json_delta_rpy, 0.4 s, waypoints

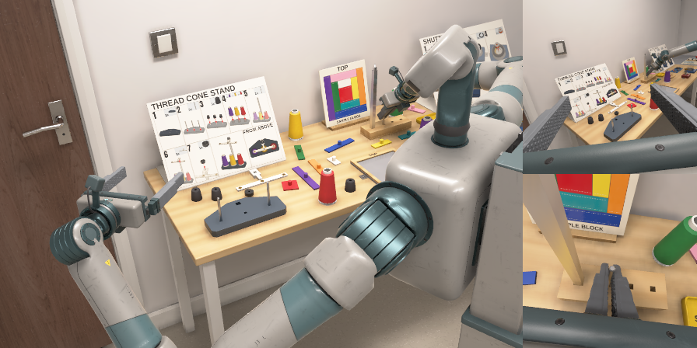R 616 -770 65, 60 -29 -75, -43 -90 0, 6. L 556 338 395, 36 -93 -10, -93 -37 3, 128. Base. Camera -315 947 1019, 57 -63 -52, -76 -64 -6

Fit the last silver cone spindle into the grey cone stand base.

{"right": {"position": {"x": -25.1, "y": 3.2, "z": 112.3}, "rotation": {"roll": 0.1, "pitch": 0.0, "yaw": 1.1}, "grip": 0.00}, "left": {"position": {"x": 0.0, "y": 0.3, "z": -0.1}, "rotation": {"roll": -0.1, "pitch": 0.0, "yaw": 0.0}}}
